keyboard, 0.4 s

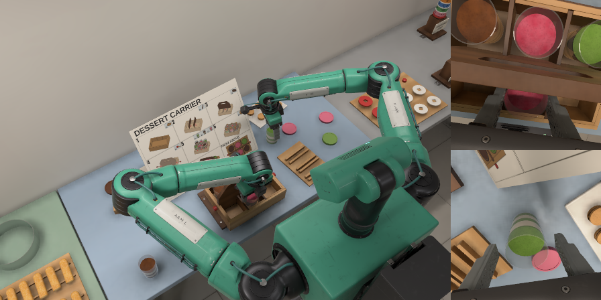R 143 1207 996, 14 99 4, -30 1 95, 74. L 52 1199 704, -7 99 12, 84 -1 54, 53. Base. Camera 1280, -2 80 60, 100 3 0

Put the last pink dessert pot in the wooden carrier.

R> x25 L> f1 z21
